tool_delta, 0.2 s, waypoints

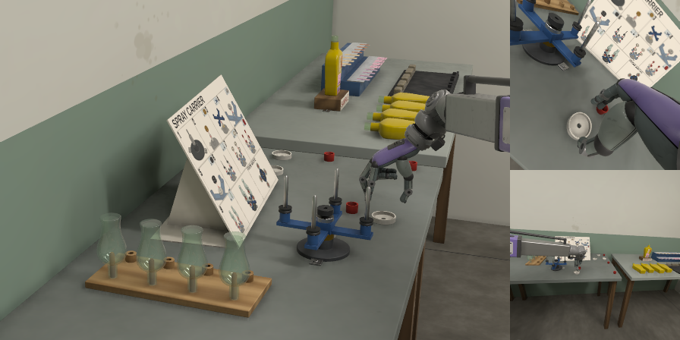R 303 660 1723, 0 100 -1, -99 0 13, 63, tips 15 9 122, 24 86 123, 7 86 123, -8 31 78, -18 32 70. Base. Camera 720, 1 33 94, 100 -2 0

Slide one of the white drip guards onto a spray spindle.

R500501516501499499501t500500500i500500500m500500500r500500500l500500500
